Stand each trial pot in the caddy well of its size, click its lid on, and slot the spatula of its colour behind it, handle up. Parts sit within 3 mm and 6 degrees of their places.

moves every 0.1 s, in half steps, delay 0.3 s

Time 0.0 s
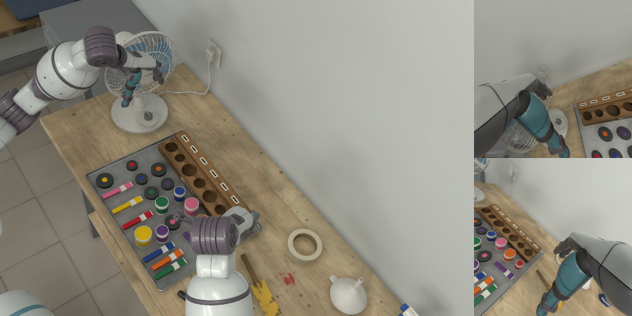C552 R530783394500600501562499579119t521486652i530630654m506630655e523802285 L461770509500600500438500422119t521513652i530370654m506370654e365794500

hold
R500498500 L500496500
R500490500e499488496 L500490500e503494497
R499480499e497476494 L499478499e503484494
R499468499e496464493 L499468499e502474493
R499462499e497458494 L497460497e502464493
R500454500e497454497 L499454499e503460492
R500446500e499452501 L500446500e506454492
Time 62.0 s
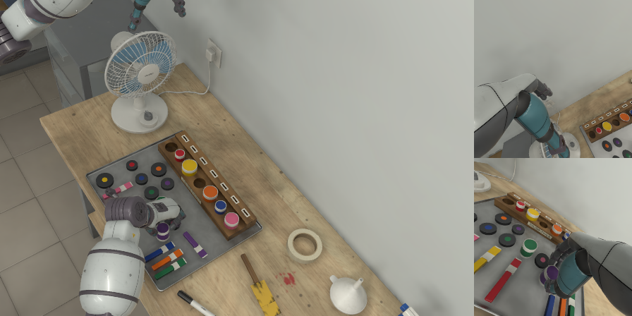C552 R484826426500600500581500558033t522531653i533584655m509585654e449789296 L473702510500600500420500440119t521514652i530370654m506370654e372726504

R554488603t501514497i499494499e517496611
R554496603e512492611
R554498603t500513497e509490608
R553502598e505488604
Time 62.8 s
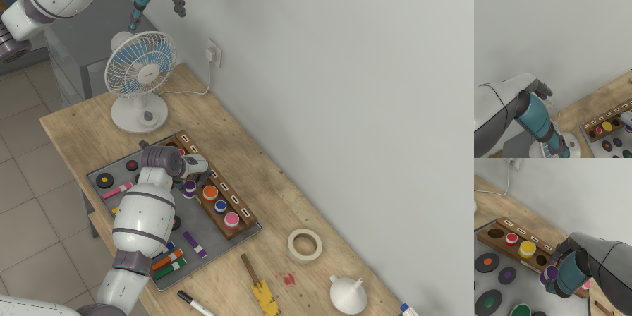C552 R503818462498600499581502558032t522532653i533584655m508584655e456785336 L473702510500600500420500440119t521514652i530370654m506370654e372726504

R507508511
hold
hold
hold
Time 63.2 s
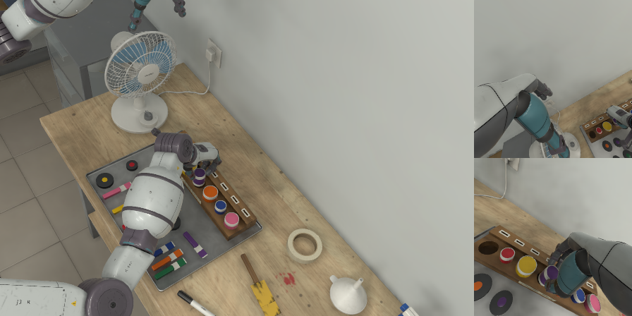C552 R509820474499600499581502558032t521532653i533584655m508584655e456782348 L473702510500600499420500440119t521514652i530370654m506370654e372726504

hold
R501504498505500499500
R502506497508500498500
R500510496
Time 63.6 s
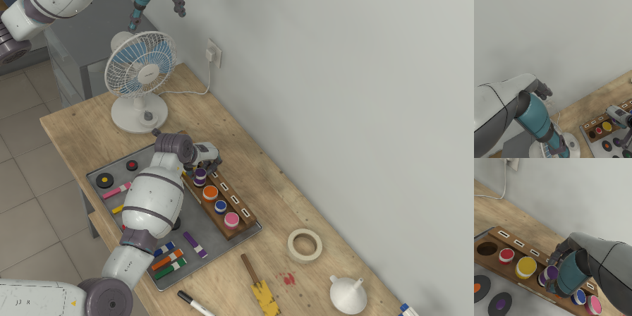C552 R509820474499600500581501558032t521532653i533584655m508584655e456783348 L473702510500600500420500440119t521514652i530370654m506370654e372726504

R499508497
R500510500
R500516500
R499524502
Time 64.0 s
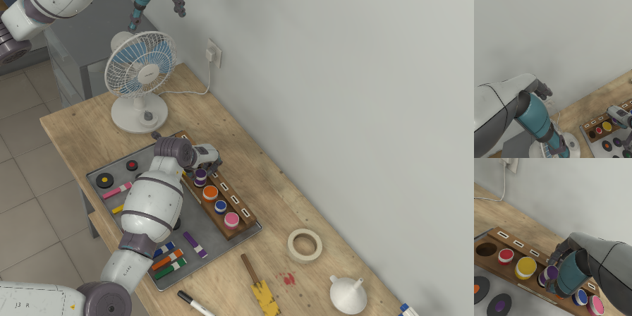C552 R509821474500600504581498558032t521532653i533584655m508584655e455784346 L473702510500600499420500440119t521514652i530370654m506370654e372726504

R500528500
R500528500
R500522500
R498512499
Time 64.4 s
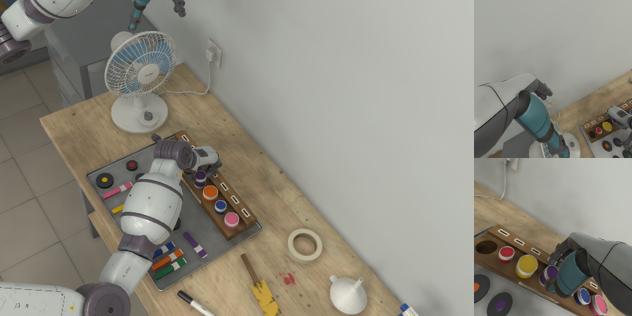C552 R509824474500600504581498558032t521532653i533584655m508584655e454785346 L473702510500600499420500440119t521514652i530370654m506370654e372726504

hold
hold
hold
Rt500506499i500497499m500496499
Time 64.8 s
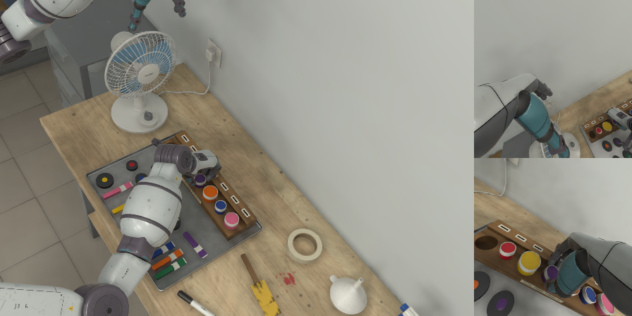C552 R509829474500600504581498558032t521532653i533584655m508584655e453787346 L473702510500600499420500440119t521514652i530370654m506370654e372726504

Rt500499500i500499500m500499500
Ri500501500m500501500
hold
Rt500499500i500501500m500501500
Ri500501500m500501500
Rt500495500i500506500m500506500
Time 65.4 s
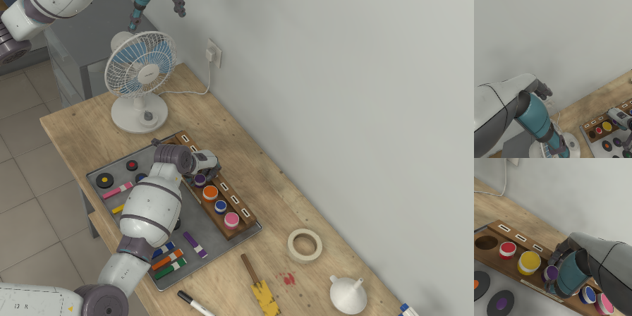C552 R509828474500600504581498558035t521530653i534585655m508585655e453787346 L473702510500600499420500440119t521514652i530370654m506370654e372726504

Rt500494500i500508500m500508500
Ri500506500m500506500
Ri500502500m500502500
hold
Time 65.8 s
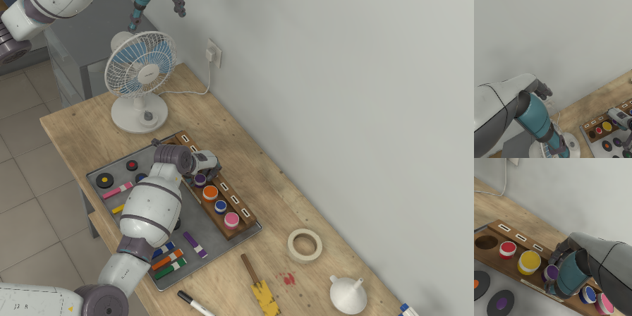C552 R509829474500600504581498558041t521528653i534589655m508589655e453787346 L473702510500600499420500440119t521514652i530370654m506370654e372726504

hold
R502490501
R500474500
R492462493m501499499
R478462482e511490478
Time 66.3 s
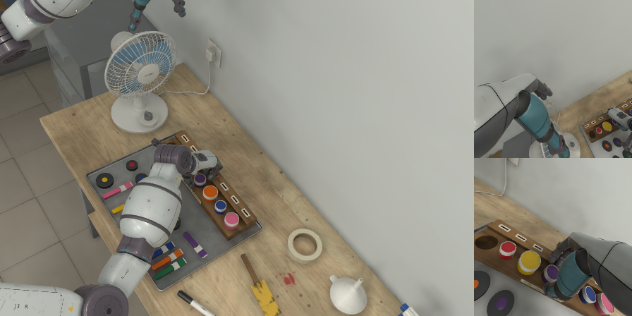C552 R509829474500600504581498558048t521524653i534593655m508593655e453787346 L473702510500600499420500440119t521514652i530370654m506370654e372726504

R457470467499500502500
R439478451497500501500
R428490442496500502500
R423498439496500502500
